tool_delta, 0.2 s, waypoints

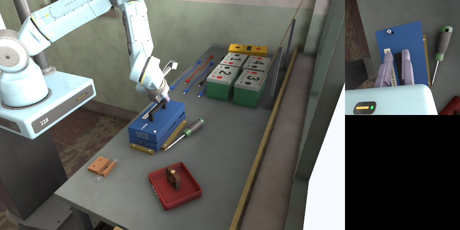R -43 471 796, 25 82 52, 90 1 -44, 19. Camera 582, -2 56 83, 100 4 0

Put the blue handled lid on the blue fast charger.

R523491510500474500510
